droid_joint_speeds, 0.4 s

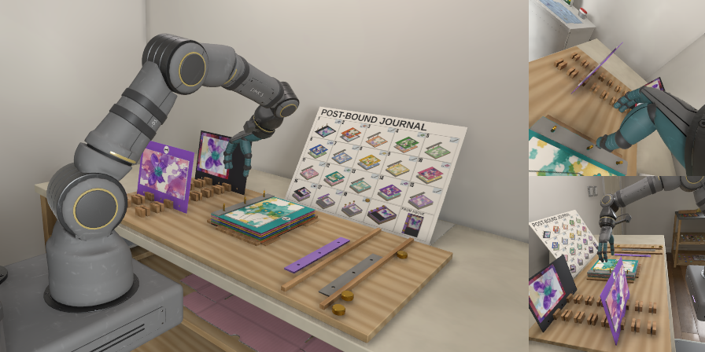R joints 16 30 16 82 33 72 -92, 504 88 963, -9 5 -99, 16 99 4, 58, tips 13 5 105, 18 74 105, 3 78 105. Torso joints 489. Base. Camera -280 -631 1254, 75 60 -28, 64 -77 5

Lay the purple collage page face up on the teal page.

[-0.11, -0.53, 0.00, 0.53, 0.30, -0.51, 0.85, 0.70, 0.000, 0.035, 0.000, 0.000, -0.039, 0.000, 0.000, -0.039, 0.000, 0.000, 0.000, 0.000, 0.000]
